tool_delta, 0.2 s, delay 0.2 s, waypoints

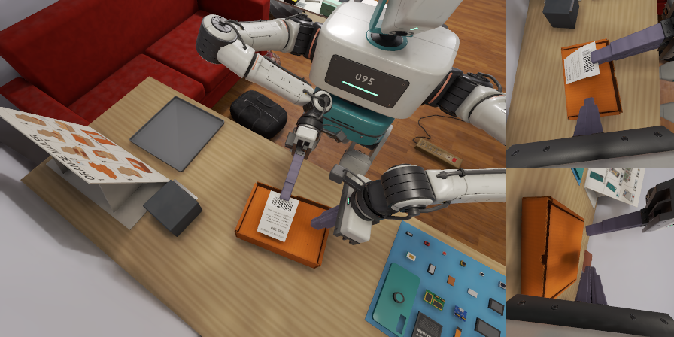R 82 571 232, -35 34 -87, -12 -94 -32, 0. L 160 593 165, -31 95 5, 36 7 93, 0. Base. Camera 735, 0 88 48, 100 0 0

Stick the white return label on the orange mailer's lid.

R500491503500500500499 L502499501500500500501 B500500500
